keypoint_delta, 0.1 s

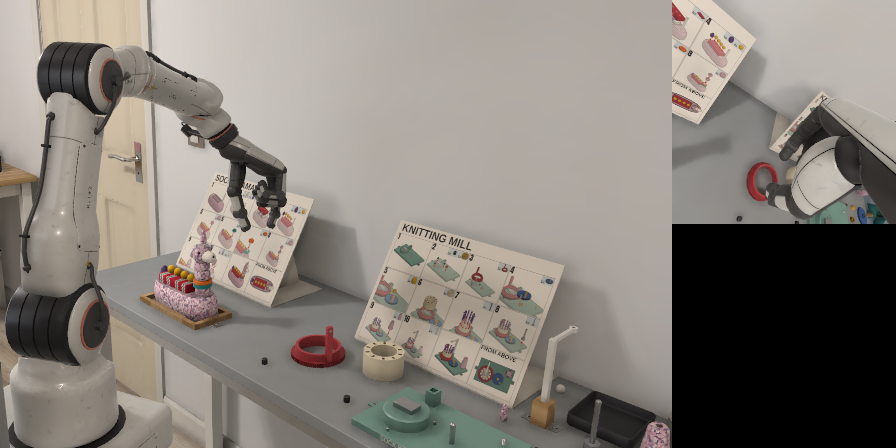R -155 444 1491, 7 98 -17, 85 3 53, 22, tips 21 36 177, 21 97 178, 9 62 105, -14 57 94, -30 55 84. Base. Camera 1552, 1 29 96, 100 -3 0

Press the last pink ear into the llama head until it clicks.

R540494463499499497503500507t500500500i500500500m499500500r500500500l500500499
